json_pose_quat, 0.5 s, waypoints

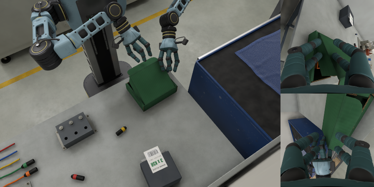R 455 43 174, 66 22 -72, -68 -23 -69, 34, tips 19 -25 131, 19 25 131, -19 25 131, -19 -25 131. L 527 132 104, 73 -46 -50, 7 -68 73, 24, tips 19 20 131, 19 -20 131, -19 -20 131, -19 19 130. Base. Camera 1015 -265 935, -46 23 -86, 51 86 -5
{"right": {"position": [0.455, 0.043, 0.174], "rotation": [0.303, -0.754, 0.540, -0.218], "gripper": 0.034, "thumb": [0.019, -0.025, 0.131], "index": [0.019, 0.025, 0.131], "middle": [-0.019, 0.025, 0.131], "ring": [-0.019, -0.025, 0.131]}, "left": {"position": [0.527, 0.132, 0.104], "rotation": [0.352, 0.846, 0.189, 0.352], "gripper": 0.024, "thumb": [0.019, 0.020, 0.131], "index": [0.019, -0.020, 0.131], "middle": [-0.019, -0.020, 0.131], "ring": [-0.019, 0.019, 0.130]}, "base": [0.000, 0.000, 0.000]}

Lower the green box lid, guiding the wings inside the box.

{"right": {"position": [0.453, 0.039, 0.143], "rotation": [0.304, -0.758, 0.536, -0.216], "ring": [-0.019, -0.026, 0.131]}, "left": {"position": [0.529, 0.133, 0.105], "rotation": [0.349, 0.850, 0.185, 0.349], "middle": [-0.019, -0.019, 0.132], "ring": [-0.019, 0.014, 0.129]}}
